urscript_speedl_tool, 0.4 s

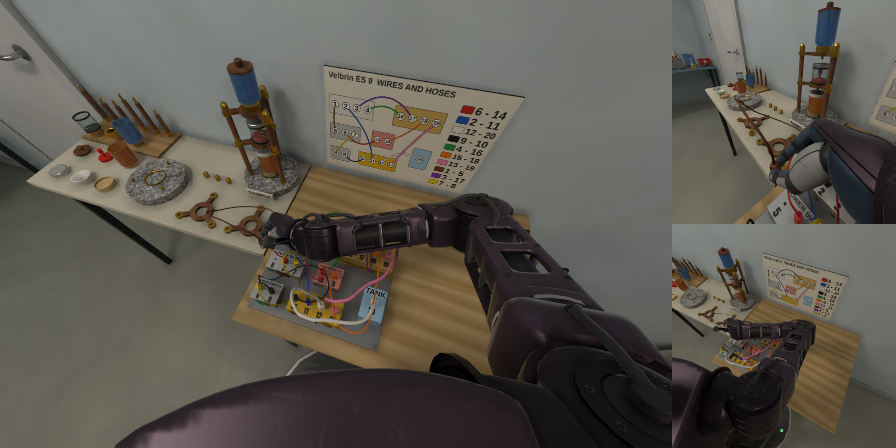R -165 495 273, -63 76 -14, -22 0 97, 1, tips 14 29 104, 13 48 105, 6 37 53, -9 36 47, -18 35 43. Base. Head -5 57. Camera 648, 0 84 54, 100 0 0

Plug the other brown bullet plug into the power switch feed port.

speedl(in_tool([-0.090, -0.002, 0.100, -0.02, 0.15, 0.01]), a=5)
rq_move(255)
set_thumb([0.000, 0.000, 0.000])
set_index([0.000, 0.000, 0.000])
set_middle([0.000, 0.000, 0.000])
set_ring([0.000, 0.000, 0.000])
set_little([0.000, 0.000, 0.000])
set_base([0.000, 0.000, 0.000])
set_head([0.00, 0.00])
